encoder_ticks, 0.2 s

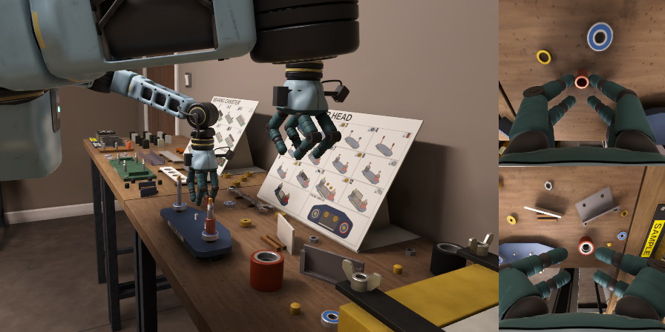R joints 99 38 -90 97 -82 95 -31, 483 -138 205, 0 0 -100, 0 -100 0, 31, tips 19 -24 109, 19 23 109, -19 23 109, -19 -23 109. L joints 88 58 -107 101 -95 71 -45, 466 271 26, -1 0 -100, 1 -100 0, 18, tips 19 17 131, 19 -17 131, -19 -17 131, -19 17 131. Torso joints 734. Base. Camera 110 -666 334, 46 86 -21, 89 -46 3
3172,2485,1027,3152,1111,3124,1691,31,19,-24,109,19,23,109,-19,23,109,-19,-23,109,3047,2703,827,3199,969,2861,1534,18,19,17,131,19,-17,131,-19,-17,131,-19,17,131,734,0,0,2048

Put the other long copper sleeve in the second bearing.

3172,2485,1027,3151,1111,3124,1691,31,19,-23,109,19,23,109,-19,24,109,-19,-24,109,3047,2703,827,3198,969,2861,1534,1,19,15,131,19,-13,131,-19,-13,131,-19,12,131,734,0,0,2048
